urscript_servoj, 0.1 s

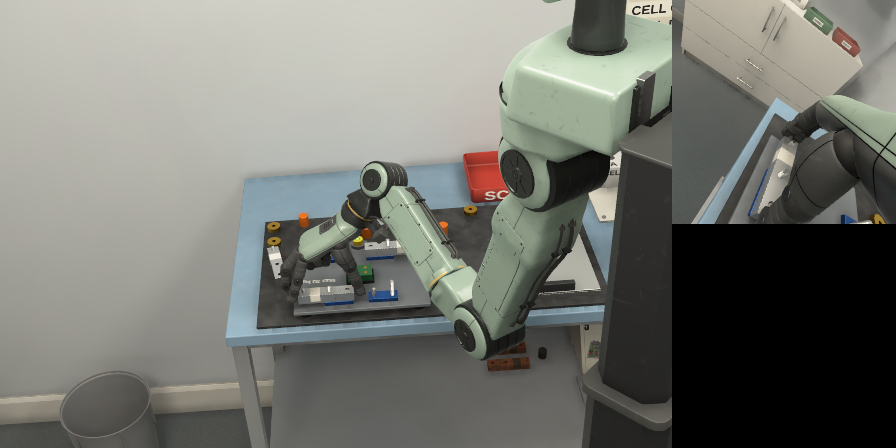R joints 16 13 103 35 -96 -50, 585 -8 59, -2 6 -100, 70 71 3, 115, tips 20 -12 148, 31 122 150, 8 125 150, -13 50 74. Torso joints 639. Base. Camera -502 911 1222, 61 -54 -58, -70 -71 -8
servoj([0.2717, 0.2318, 1.8000, 0.6035, -1.6803, -0.8690])
rq_move(0)
set_thumb([0.020, -0.012, 0.148])
set_index([0.031, 0.122, 0.150])
set_middle([0.008, 0.125, 0.150])
set_ring([-0.013, 0.050, 0.074])
set_torso([0.639])
set_base([0.000, 0.000, 0.0000])

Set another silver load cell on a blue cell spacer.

servoj([0.2713, 0.2370, 1.8112, 0.6040, -1.6937, -0.8596])
set_thumb([0.020, -0.013, 0.148])
set_index([0.031, 0.126, 0.149])
set_ring([-0.013, 0.048, 0.076])
